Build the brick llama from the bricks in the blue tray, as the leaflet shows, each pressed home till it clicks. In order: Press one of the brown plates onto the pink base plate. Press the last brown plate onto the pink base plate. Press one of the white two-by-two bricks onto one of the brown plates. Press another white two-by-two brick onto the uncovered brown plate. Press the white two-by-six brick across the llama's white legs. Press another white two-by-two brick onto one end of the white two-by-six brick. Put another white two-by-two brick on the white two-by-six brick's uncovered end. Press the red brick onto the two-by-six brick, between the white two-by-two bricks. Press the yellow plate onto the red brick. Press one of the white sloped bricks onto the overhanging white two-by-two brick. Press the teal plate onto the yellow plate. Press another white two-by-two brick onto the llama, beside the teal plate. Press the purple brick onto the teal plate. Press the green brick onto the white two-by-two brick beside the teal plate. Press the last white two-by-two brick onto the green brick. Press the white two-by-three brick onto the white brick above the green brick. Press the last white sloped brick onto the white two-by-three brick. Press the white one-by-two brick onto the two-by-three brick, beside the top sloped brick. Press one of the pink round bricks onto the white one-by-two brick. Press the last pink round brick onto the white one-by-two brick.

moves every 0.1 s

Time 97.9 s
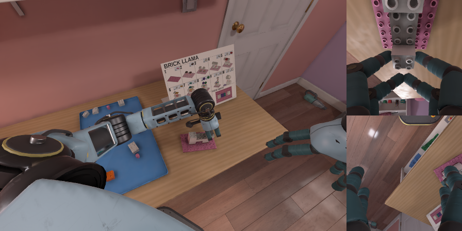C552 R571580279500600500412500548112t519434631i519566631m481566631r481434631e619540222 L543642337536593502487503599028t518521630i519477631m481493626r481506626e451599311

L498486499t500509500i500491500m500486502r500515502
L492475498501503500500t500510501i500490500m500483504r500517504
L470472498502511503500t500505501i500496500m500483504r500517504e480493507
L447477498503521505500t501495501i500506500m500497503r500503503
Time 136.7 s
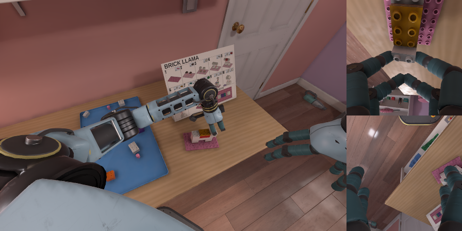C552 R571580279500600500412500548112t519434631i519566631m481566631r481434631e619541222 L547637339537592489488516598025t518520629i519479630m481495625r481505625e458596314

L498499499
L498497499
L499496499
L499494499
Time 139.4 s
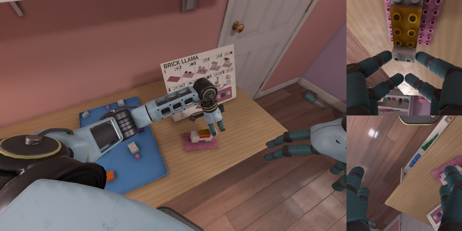C552 R571580279500600500412500548112t519434631i519566631m481566631r481434631e619540221 L546636338537592489489516598034t518525629i519474630m481490626r481510626e456595314

L465477492506521502500t500505501i500495500m500483504r500517504
L440487487510535505500t501496502i500506501m500497504r500503504
L422498483512546506500t501489501i500511501m500500502r500499502e441493501
L413505482511551506500r500497501
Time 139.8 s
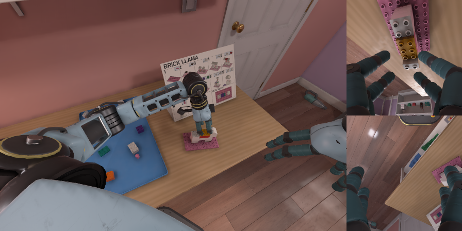C552 R571580279500600500412500548112t519434631i519566631m481566631r481434631e619540221 L530630335530595488521506598035t519526631i519474631m481478631r481522631e442593316

L410508481509553506500t500495500i500505500m500503500r500497500
L408509482507553506500t500498499i500503499m500504499r500496499
L407509483505553506500t500493497i500511496m500513496r500487496
L406508484504553506500t500497499i500505499m500504499r500496499
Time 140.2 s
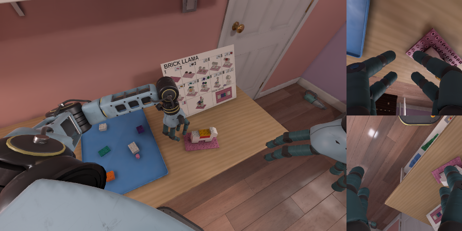C552 R571580279500600500412500548112t519434631i519566631m481566631r481434631e619541221 L503633330518597485567499574024t519520631i519480631m481481630r481519630e419586313

L406508484501553505500t500494498i500511497m500509497r500492497
L405507485499553505500t500503502i500496502m500494502r500506502
L405507486497553505500
L405506488496553504500
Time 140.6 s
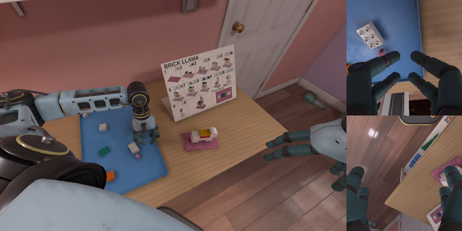C552 R571580279500600500412500548112t519434631i519566631m481566631r481434631e619541221 L471636325502598482598502521013t519516630i519487629m481486629r481514629e398568305

L405506490493552504500i500496501
L406505491492552503500
L408506492490550503500
L415507493489547502500
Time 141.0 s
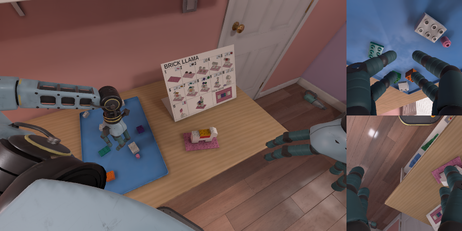C552 R571580279500600500412500548112t519434631i519566631m481566631r481434631e619541222 L436639321484596478589504454021t519519631i519481631m481481631r481519631e391544297

L435511496491536502500
L457514497494524501500
L478511498497512501500
hold
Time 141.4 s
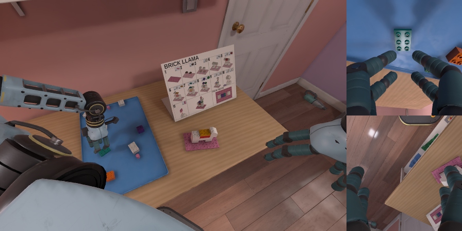C552 R571580279500600500412500548112t519434631i519566631m481566631r481434631e619541222 L418643320476594477568500427021t519519631i519481631m481481631r481519631e391538296

hold
L500500499
hold
L500500499
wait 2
L501500498
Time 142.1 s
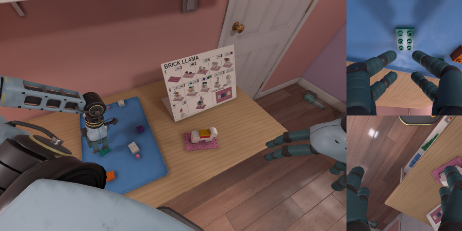C552 R571580279500600500412500548112t519434631i519566631m481566631r481434631e619541221 L417643320475594477568500426021t519519631i519481631m481481631r481519631e391538296

hold
hold
L501499499
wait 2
L501509499500499500500
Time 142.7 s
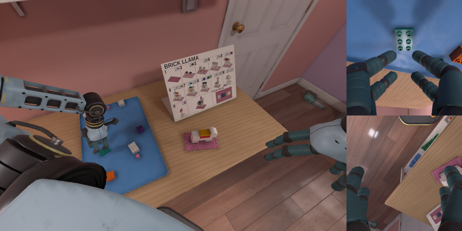C552 R571580279500600500412500548112t519434631i519566631m481566631r481434631e619541222 L417644320475594477568500426021t519519631i519481631m481481631r481519631e391538296

L501519498500497500500
L501525498
L500523499
L500517499
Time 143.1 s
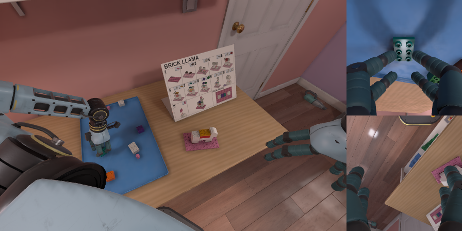C552 R571580279500600500412500548112t519434631i519566631m481566631r481434631e619541221 L417651320476594476570500428022t519519631i519481631m481481631r481519631e391545297

L500510499t500495500i500505500m500504500r500496500
L500505499
Lt500495500
Lt500498500i500502500
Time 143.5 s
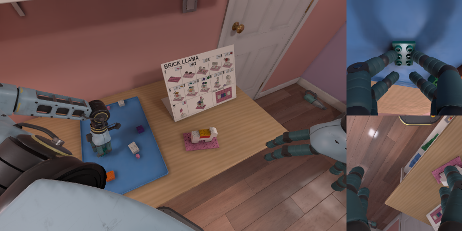C552 R571580279500600500412500548112t519434631i519566631m481566631r481434631e619541222 L417653320476594476570500428017t519516631i519483632m481485631r481516631e391547298

Lt500489496i500516494m500514495r500486495
Lt500481491i500529486m500526487r500474487
Lt500476487i500536478m500533480r500467480
L500501499t500474486i500538476m500526482r500474482
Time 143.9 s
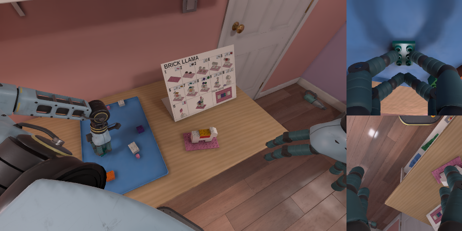C552 R571580279500600500412500548112t519434631i519566631m481566631r481434631e619541222 L417653320476594477570500428013t519514631i519485631m481495627r481505627e391547298

L500498499t500474485i500538475m500526482r500474482
L500487499
L504475499500497500500
L524467500505485500500t500479490i500533482m500519488r500481488
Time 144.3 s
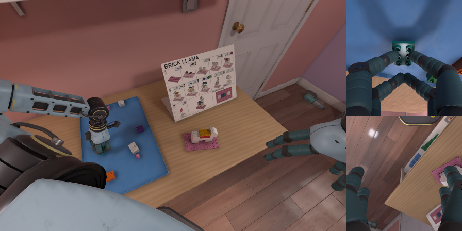C552 R571580279500600500412500548112t519434631i519566631m481566631r481434631e619541221 L418650320476594476570500429013t519514631i519484631m481495627r481505627e391544297

L549467500509471500500t500479489i500533481
L570473502512459499500t500477488i500536478m500523485r500477485
L582480504513452498500t500475485i500539474m500526481r500474481
L587485505512448497500
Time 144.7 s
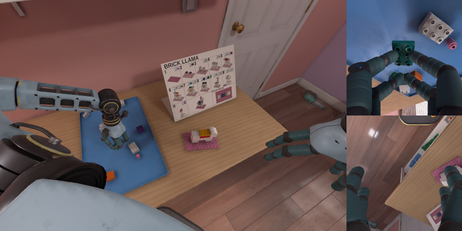C552 R571580279500600500412500548112t519434631i519566631m481566631r481434631e619541222 L441640322487597481595507470013t519513630i519484631m481495627r481505627e391546298

L589486506511447496500r500474482
L589486508509446495500t500475486
L590486509507446494500e536566523
L589486510505446493500
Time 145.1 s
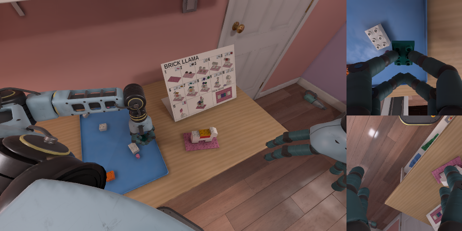C552 R571580279500600500412500548112t519434631i519566631m481566631r481434631e619541222 L472635325502599488595502532013t519513630i519484631m481495627r481505627e398568305

L589486511503447493500
L588485513501447492500
L587484513500447490500
L586484514498447489500
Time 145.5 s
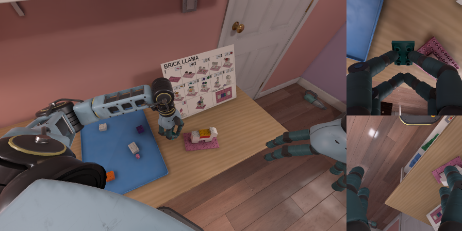C552 R571580279500600500412500548112t519434631i519566631m481566631r481434631e619540221 L498631329515599494564496577013t519513630i519484631m481495627r481505627e417586312

L584485515496447488500
L580486515494449488500
L573490514493452488500
L554500510495464490500
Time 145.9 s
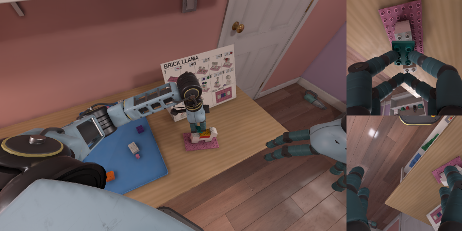C552 R571580279500600500412500548112t519434631i519566631m481566631r481434631e619540221 L526627335529596500509497600013t519513630i519484631m481495627r481505627e439594315

L533509506497478493500
L514511502499489496500
hold
Lt500477488i500537478m500523485r500477485
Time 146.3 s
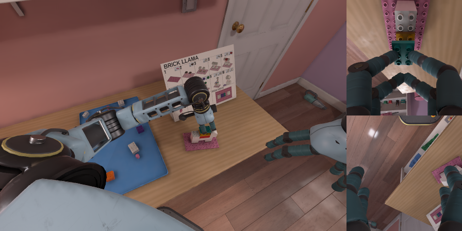C552 R571580279500600500412500548112t519434631i519566631m481566631r481434631e619540221 L535629336534594503488501599013t519513630i519484631m481495627r481505627e445596313

Lt500482492i500529485m500516491r500485491
L499501500t500488495i500521491m500507496r500493496
hold
L499500500500501500500m500508496
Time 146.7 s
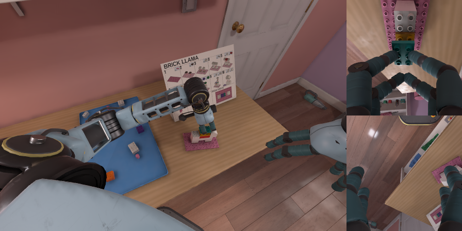C552 R571580279500600500412500548112t519434631i519566631m481566631r481434631e619541221 L535630336534594504488500599013t519513630i519484631m481494627r481506627e445597313

L500499501499501500500r500492496
L500502502498501500500
L500508501
L500512500
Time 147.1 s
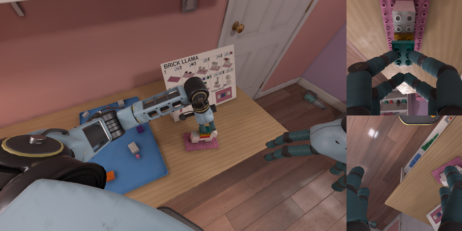C552 R571580279500600500412500548112t519434631i519566631m481566631r481434631e619541221 L535631337534594502489502599013t519513630i519484631m481494627r481506627e445596313

L500512499
L500508500
L500505500
hold
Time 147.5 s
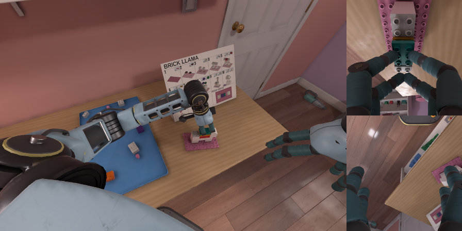C552 R571580279500600500412500548112t519434631i519566631m481566631r481434631e619541221 L535634337534594502489502599013t519513630i519484631m481494627r481506627e445597313

L501501498
L501501498
L501501499t500487495i500523490m500510495r500490495
Lt500484493i500526487m500514493r500486493
L501502499t500482491i500530484m500517490r500483490
L501504499t500479490i500533481m500520487r500480487
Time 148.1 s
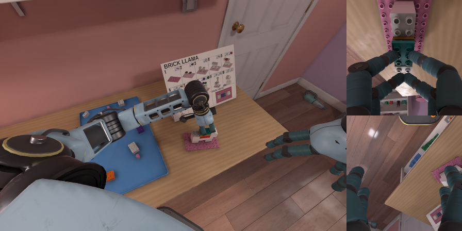C552 R571580279500600500412500548112t519434631i519566631m481566631r481434631e619541222 L536634337534594502489502599013t519513630i519484631m481495627r481505627e446597313

L501508499t500477488i500537477m500523484r500477484
L501512499t500475486i500539474m500526482r500474482
L502517500
L503518500
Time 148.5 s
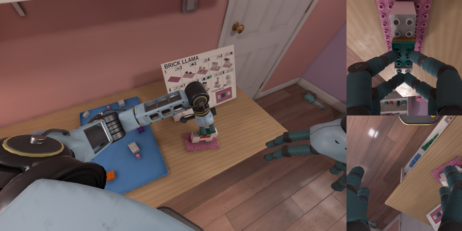C552 R571580279500600500412500548112t519434631i519566631m481566631r481434631e619541222 L536635338534594502489502599013t519513630i519484631m481495627r481505627e447598313

hold
hold
hold
L501508499i500538476m500525482
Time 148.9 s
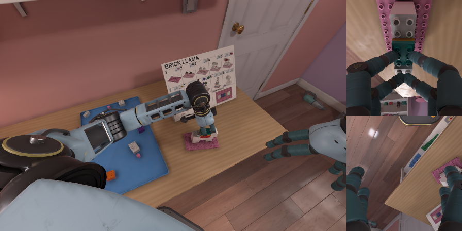C552 R571580279500600500412500548112t519434631i519566631m481566631r481434631e620541223 L537636339533594502489502599013t519514630i519484630m481495627r481505627e448598314

L499501499500500500500t500482492i500530484m500517490r500483490
L499500499t500496499i500512496m500499500r500501500
L498498499t500507501i500496500m500485504r500515504
L495487499501501499500t500517501i500486500m500476504r500524504
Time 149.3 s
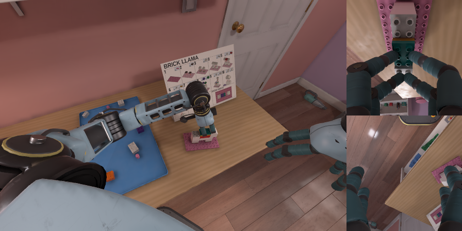C552 R571580279500600500412500548112t519434631i519566631m481566631r481434631e619541221 L536635337532595502489502599014t519514630i519484630m481492628r481508628e446597313

L487477500501504499500t500520501i500483500
L464479502501512501500t500512500i500487500
L439489505501521503500t500503500i500495500e453488501
L421499507501527505500
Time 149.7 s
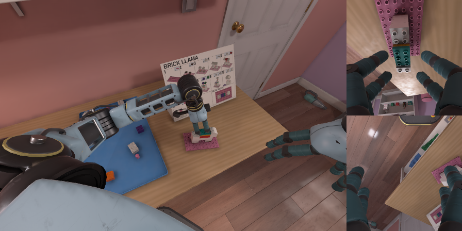C552 R571580279500600500412500548112t519434631i519566631m481566631r481434631e618540221 L529629338532595501497501600046t519532631i519470631m481472631r481528631e438595314

L413505508501530505500
L410508508501530504500t500499500i500501500
L410509508500530503500
L409509508500530503500
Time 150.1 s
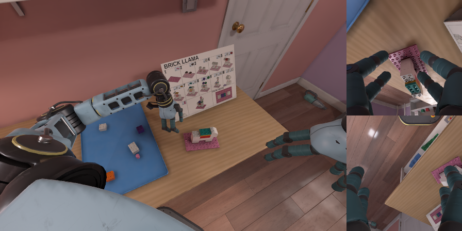C552 R571580279500600500412500548112t519434631i519566631m481566631r481434631e619541221 L497632340526596491534499594044t519530631i519470631m481471631r481529631e415586310

L409509508499531503500
L409508508499531502500
L408508508498531501500
L408508509498530500500
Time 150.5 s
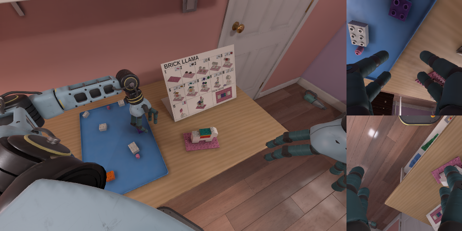C552 R571580279500600500412500548112t519434631i519566631m481566631r481434631e619541221 L466635343520596482565501576043t519530631i519470631m481471631r481529631e398569304

L408507509498530500500
L408507510497530499500
L409507510497530499500
L411508510497529498500
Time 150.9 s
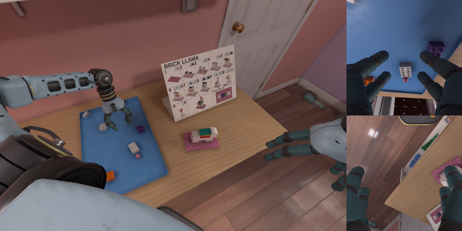C552 R571580279500600500412500548112t519434631i519566631m481566631r481434631e619541221 L435638347513595473587501549043t519530631i519470631m481471631r481529631e393554301

L416509509497527498500
L435513506497521498500
L457516502498515499500
L479514500
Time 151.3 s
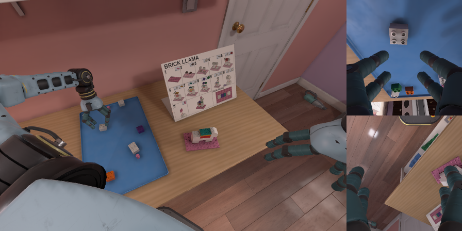C552 R571580279500600500412500548112t519434631i519566631m481566631r481434631e619541221 L412641349509594468596499526043t519530631i519470631m481471631r481529631e393555300

hold
hold
hold
hold
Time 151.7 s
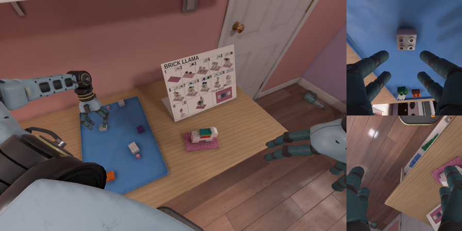C552 R571580279500600500412500548112t519434631i519566631m481566631r481434631e619541221 L409644350507594467598500521043t519530631i519470631m481471631r481529631e393557300

L502508499
L503517499
L503522499
L502521499
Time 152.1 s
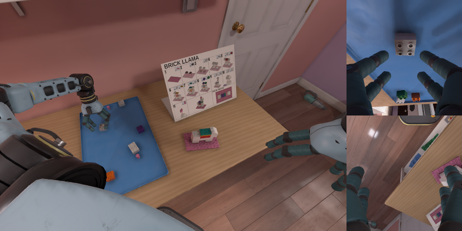C552 R571580279500600500412500548112t519434631i519566631m481566631r481434631e619541221 L409648350508594467598500522043t519530631i519470631m481471631r481529631e394562301

L501516498
L501510498t500494500i500505500m500506500r500494500
L500505498t500497500i500503500m500504499r500496499
Lt500489497i500517496m500518495r500482495
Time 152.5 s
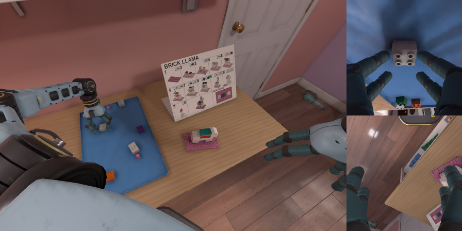C552 R571580279500600500412500548112t519434631i519566631m481566631r481434631e619541221 L410653349507594466598500521039t519527631i519472631m481473631r481527631e395566301

L500500499t500496500i500504500m500505500r500495500
Lt500496501i500504501m500503501r500497501
Lt500500501i500502500m500500501r500501501
Lt500489497i500519494m500517494r500484494
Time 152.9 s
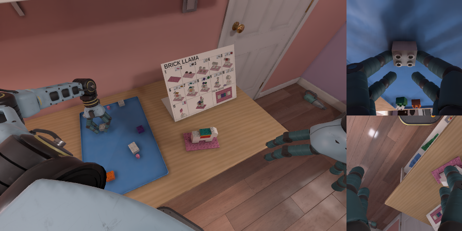C552 R571580279500600500412500548112t519434631i519566631m481566631r481434631e619541221 L409653350507594467598500521029t519523631i519477631m481480631r481520631e395566301

Lt500479491i500533484m500531484r500469484
L500497499t500476488i500537479m500533480r500467480
L500485499t500474488i500539478m500524485r500475485
L505472498500498500500t500474488
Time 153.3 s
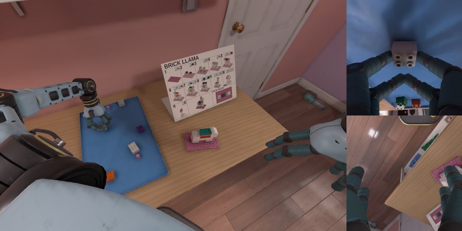C552 R571580279500600500412500548112t519434631i519566631m481566631r481434631e619541221 L409652350507594467598500521025t519520629i519480630m481495625r481505625e394565301

L526465495501491501500i500539477
L551466491503482502500
L573473487504475503500
L584480485504471503500
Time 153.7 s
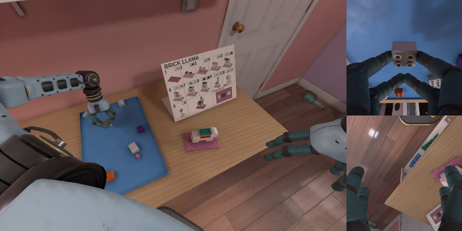C552 R571580279500600500412500548112t519434631i519566631m481566631r481434631e619541221 L423641348510595471593502537024t519520629i519480630m481495626r481505626e393554300

L588485485503469502500
L589487486503468500500
L589488487503468499500
L589487488503468499500
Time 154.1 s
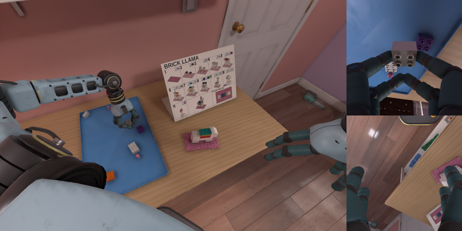C552 R571580279500600500412500548112t519434631i519566631m481566631r481434631e619541221 L449638344515597479577502564024t519520629i519480630m481495626r481505626e394561301

L589487488502468498500
L589486488502468498500
L588486489501468497500
L587486489501468496500
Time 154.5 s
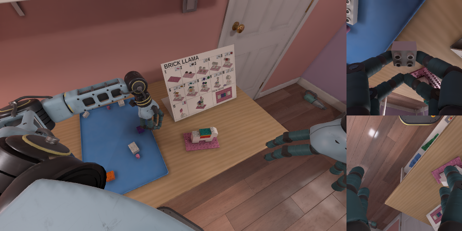C552 R571580279500600500412500548112t519434631i519566631m481566631r481434631e619541221 L479634341522597488548500588024t519520629i519480630m481495626r481505626e405579306

L586486489500468495500
L585486488500469495500
L582488489499470494500
L576491489499472494500
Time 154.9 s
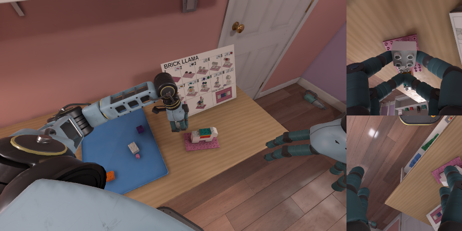C552 R571580279500600500412500548112t519434631i519566631m481566631r481434631e619540221 L512629337530595498508499600024t519520629i519480630m481495626r481505626e425592312

L556501492499478495500
L535510494500486497500
L515512497
hold
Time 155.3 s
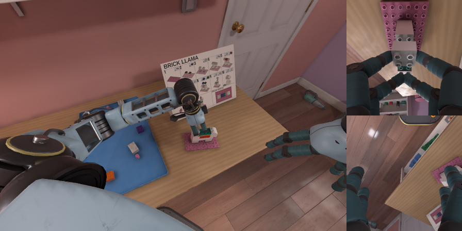C552 R571580279500600500412500548112t519434631i519566631m481566631r481434631e619540221 L527631336533594504488500599024t519520629i519480630m481495626r481505626e437596312

L500503499
L499501499500500499500
hold
hold
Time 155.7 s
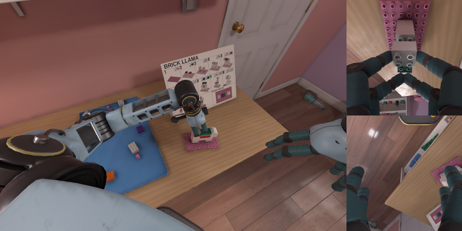C552 R571580279500600500412500548112t519434631i519566631m481566631r481434631e619541221 L527631335534594504488500599024t519520629i519480630m481495626r481505626e437597312

L500500500499500499500
L500501501498500499500
L500505500
L500510500
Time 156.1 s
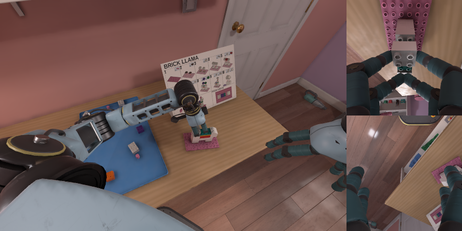C552 R571580279500600500412500548112t519434631i519566631m481566631r481434631e619541221 L527632336535594503488502599024t519520629i519480630m481495626r481505626e437597312

L500512499
L500510500
L500506500
L500504500
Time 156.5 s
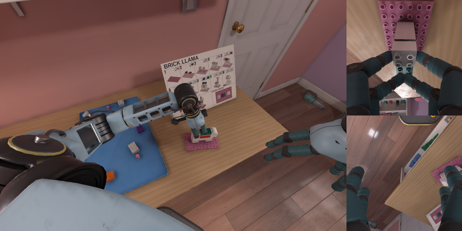C552 R571580279500600500412500548112t519434631i519566631m481566631r481434631e619541221 L528636336535594502488502599024t519520629i519480630m481495626r481505626e437598311

L501502499
L501501498t499475489i500540476m500523485
L501500499
L500501500
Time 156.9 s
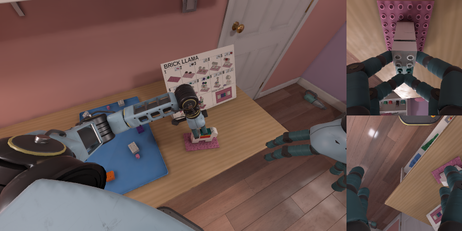C552 R571580279500600500412500548112t519434631i519566631m481566631r481434631e619541221 L528636336535594502488502599024t518520629i519480630m481495626r481505626e438598311

L500501500
L501501498
L501503498
L500506499
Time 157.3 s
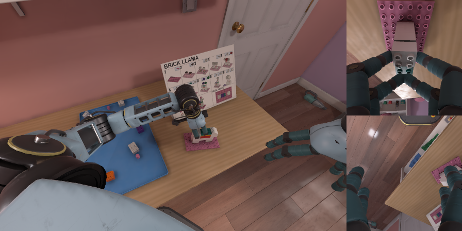C552 R571580279500600500412500548112t519434631i519566631m481566631r481434631e619541221 L528637336535594502488502599024t518520629i519480630m481495626r481505626e438598311

L500509500
L501511500
L501510500
hold
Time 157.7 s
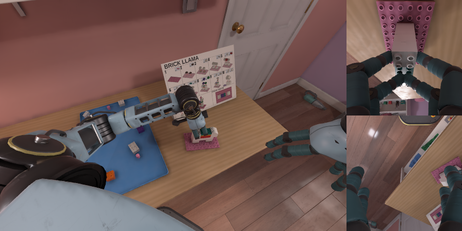C552 R571580279500600500412500548112t519434631i519566631m481566631r481434631e619541222 L529638337535594503488502599024t518520629i519480630m481495626r481505626e439598311

Lt501474489i500539478
hold
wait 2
L500504499t500486495i500521491m500512493r500488493
L500500499500500500500t499500500i500499500m500501500r500501500
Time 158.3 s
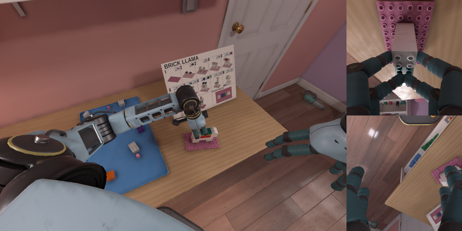C552 R571580279500600500412500548112t519434631i519566631m481566631r481434631e619541222 L529638337534594502488502599025t519521630i519480630m481495626r481505626e439598312

Lt500502500i500498500m500498500r500502500
L499498499t500504500i500496500m500496500r500504500
L497488499t500509500i500493500m500485502r500514502
L491478500500498500500t500510501i500491501m500482504r500518504
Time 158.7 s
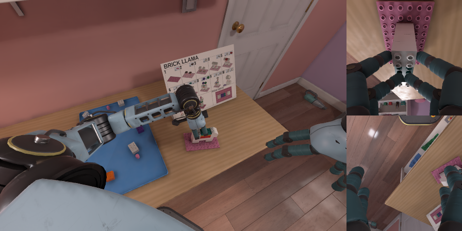C552 R571580279500600500412500548112t519434631i519566631m481566631r481434631e619540221 L528637336534594502488502599034t518525630i519475630m481490627r481510627e438598311

L471480506500495500500t500505501i500495501m500483504r500517504e478494499
L448489512500491500500t500500501m500488503r500512503e457492492
L431500516500488501500m500493501
L423507518500487501500i500501500r500504501
